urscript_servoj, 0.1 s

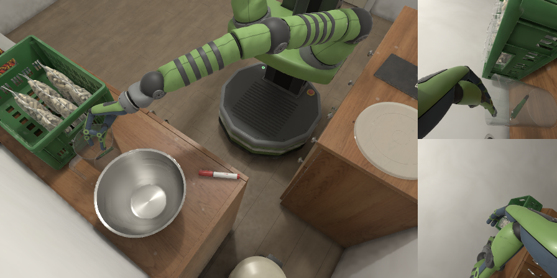R joints -15 -42 -16 141 -31 -5 90, 443 -302 1241, 71 71 -3, 70 -71 -4, 118, tips 15 -28 141, 23 110 144, 6 110 144. L joints -30 76 -10 33 -12 11 -42, 937 -175 946, 73 11 -67, -41 86 -31, 6, tips 17 -25 147, 15 -60 144, 6 -33 80. Torso joints 345. Camera 1039 326 1696, -37 -29 -88, -60 80 -1
servoj([-0.2657, -0.7327, -0.2826, 2.4549, -0.5372, -0.0801, 1.5757]) # right
rq_move(0) # right
set_thumb([0.015, -0.028, 0.141]) # right
set_index([0.023, 0.110, 0.144]) # right
set_middle([0.006, 0.110, 0.144]) # right
servoj([-0.5242, 1.3227, -0.1828, 0.5786, -0.2090, 0.1953, -0.7267]) # left
rq_move(241) # left
set_thumb([0.017, -0.025, 0.147]) # left
set_index([0.015, -0.060, 0.144]) # left
set_middle([0.006, -0.033, 0.080]) # left
set_torso([0.345])

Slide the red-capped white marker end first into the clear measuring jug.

servoj([-0.5488, 1.2742, -0.2088, 0.6032, -0.1987, 0.2203, -0.6845]) # left
rq_move(246) # left
set_thumb([0.016, -0.021, 0.145]) # left
set_middle([0.005, -0.034, 0.082]) # left
